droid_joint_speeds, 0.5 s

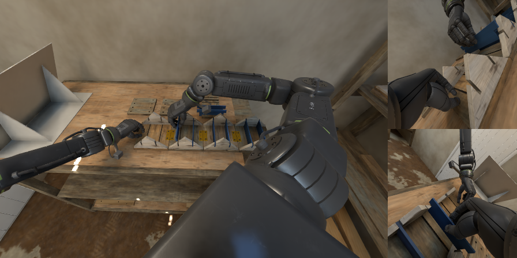R joints 24 79 -30 120 95 -55 -28, 424 -277 85, 2 2 -100, 55 84 2, 0, tips 13 33 104, 18 47 105, 4 44 105, -11 41 102, -24 42 91. L joints 92 4 -126 74 44 11 54, 534 -163 37, 10 -41 -91, -22 88 -42, 0, tips 13 -30 104, 13 -49 105, 5 -37 62, -8 -34 56, -18 -33 50. Torso joints 722. Base. Head -44 50. Camera 106 -55 527, 46 -44 -77, -70 -72 0

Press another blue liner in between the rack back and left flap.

[-0.02, 0.00, -0.01, -0.01, -0.01, 0.02, -0.01, 1.00, 0.000, 0.000, 0.000, 0.000, 0.000, 0.000, 0.000, 0.000, 0.000, 0.000, 0.000, 0.000, 0.000, 0.000, 0.000, 0.00, 0.00, 0.00, 0.00, 0.00, 0.00, 0.00, 0.85, 0.000, 0.000, 0.000, 0.000, 0.000, 0.000, 0.000, 0.000, 0.000, 0.000, 0.000, 0.000, 0.000, 0.000, 0.000, 0.000, 0.000, 0.000, 0.000, 0.00, 0.00]
